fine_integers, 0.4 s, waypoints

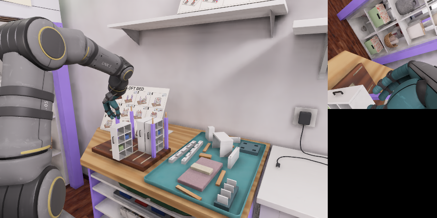R 477 230 212, 28 -5 -96, 4 100 -4, 16, tips 13 25 105, 20 53 106, 5 53 106. Base. Camera -45 -349 438, 80 54 -26, 55 -83 -2
47662,23026,21168,489,28589,-664,1624,1296,2454,10464,1983,5350,10586,544,5325,10557,0,0,0

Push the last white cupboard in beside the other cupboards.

43363,22447,12995,234,26915,-57,1238,1297,2663,10464,1983,5150,10486,545,5220,10561,-47,-16,-1
